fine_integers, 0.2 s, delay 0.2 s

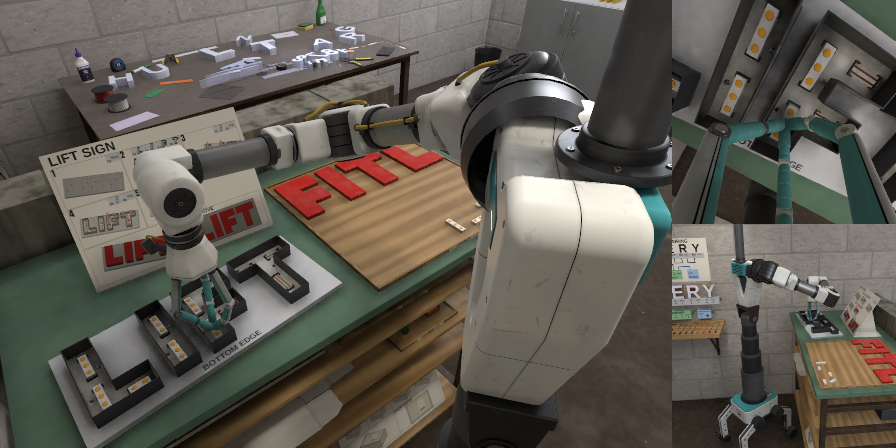R 490 -117 900, -1 0 -100, -55 -84 0, 0, tips 0 -4 200, 5 4 200, -5 4 200. Base. Camera 98 352 1549, 23 -76 -60, -96 -27 -3
49044,-11667,90020,30115,-8929,-124,0,0,-423,19974,490,387,19973,-535,366,19957,0,0,0

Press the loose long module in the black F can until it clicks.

48931,-11672,88663,30100,-8917,-144,254,0,623,19570,-809,-471,19464,668,-395,19455,-1,3,-2
